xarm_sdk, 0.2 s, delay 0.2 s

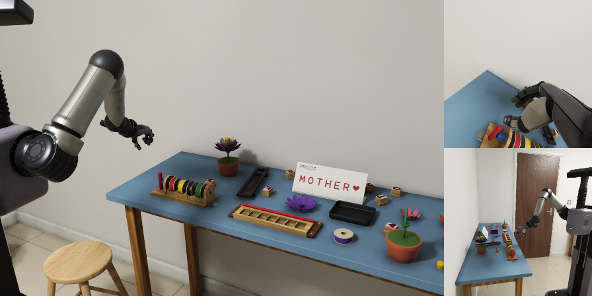R 567 -3 205, 30 21 -93, 94 -22 26, 25, tips 13 20 104, 20 58 106, 5 58 105, -8 34 56. Base. Camera -546 -1046 740, 79 50 -35, 52 -85 -5
arm.set_servo_cartesian([566.8, -3.1, 204.9, 164.7, -15.2, 81.1])
arm.set_gripper_position(267)
arm.move_thumb(12.6, 20.4, 104.5)
arm.move_index(19.5, 58.1, 105.7)
arm.move_middle(5.1, 58.4, 105.5)
arm.move_ring(-8.1, 33.7, 55.8)
base.move(0.0, 0.0, 0.0)

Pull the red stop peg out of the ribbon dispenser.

arm.set_servo_cartesian([598.7, -26.6, 131.6, 176.4, -3.1, 87.7])
arm.set_gripper_position(265)
arm.move_thumb(12.7, 20.2, 104.5)
arm.move_index(19.7, 58.0, 105.4)
arm.move_middle(5.1, 58.2, 105.2)
arm.move_ring(-8.1, 34.4, 55.8)
base.move(0.0, -0.2, 0.0)
